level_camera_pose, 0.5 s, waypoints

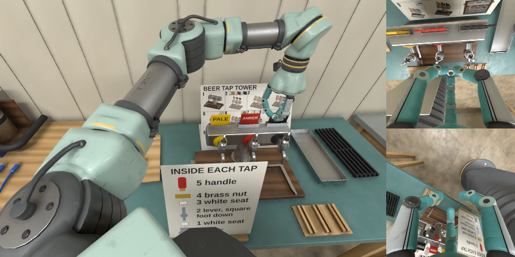R 444 298 -5, 0 100 0, -99 0 -12, 35, tips 0 -25 147, 22 13 147, -22 13 146. L 254 353 455, 0 100 0, 87 0 49, 11, tips 0 14 146, 11 -6 146, -12 -6 147. Base. Head 45 42. Camera 668, 0 67 74, 100 0 0
R611575249500600500401500488035t500500500i500500500m500500500 L564588364500600500587500549011t500500500i500500500m500500500 B500500500 E500500

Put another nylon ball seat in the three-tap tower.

L581596363500600500587500549000t500494497i491505495m510505495
